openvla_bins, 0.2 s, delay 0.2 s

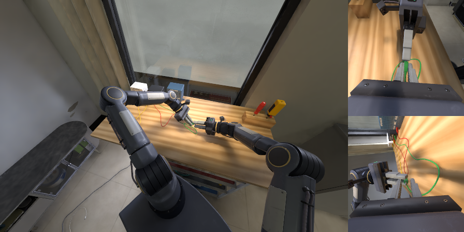R 142 54 754, -84 -9 54, 30 74 60, 24. L 112 47 766, 63 71 31, -45 67 -60, 10. Base. Camera 702, 0 -67 -75

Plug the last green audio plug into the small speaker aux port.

137 129 122 128 128 128 55 126 128 130 128 128 128 0 128 128 128
